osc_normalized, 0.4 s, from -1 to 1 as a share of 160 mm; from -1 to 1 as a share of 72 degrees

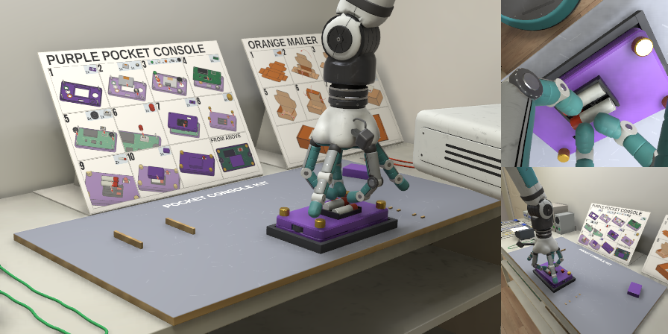R 370 173 69, 0 0 -100, 96 29 0, 18, tips 0 -17 133, 111 -36 131, 10 14 133, -10 14 133, -109 -35 133. Base. Camera -617 859 424, 86 -45 -25, -46 -89 2

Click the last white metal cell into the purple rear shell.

[-0.006, -0.005, -0.027, 0.000, 0.000, 0.000, 0.77, 0.000, 0.000, 0.000, 0.000, 0.000, 0.000, 0.000, 0.000, 0.000, 0.000, 0.000, 0.000, 0.000, 0.000, 0.000, 0.000, 0.000, 0.000]
